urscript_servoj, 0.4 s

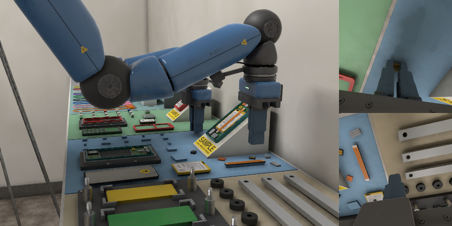R joints -2 25 89 0 -114 2, 570 -199 89, 0 0 -100, 0 -100 0, 0. L joints -5 20 83 0 -103 -161, 555 176 15, 0 0 -100, 24 -97 0, 12. Torso joints 699. Base. Camera 224 -891 314, 22 95 -22, 97 -23 0
servoj([-0.0337, 0.4278, 1.5554, -0.0010, -1.9848, 0.0333]) # right
rq_move(255) # right
servoj([-0.0812, 0.3488, 1.4413, 0.0028, -1.7931, -2.8132]) # left
rq_move(223) # left
set_torso([0.699])
set_base([0.000, 0.000, 0.0000])

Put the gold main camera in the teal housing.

servoj([-0.0332, 0.4273, 1.5567, -0.0007, -1.9852, 0.0329]) # right
servoj([-0.1432, 0.2995, 1.5843, 0.0030, -1.8850, -2.7830]) # left
rq_move(255) # left
set_base([0.000, 0.000, 0.0003])
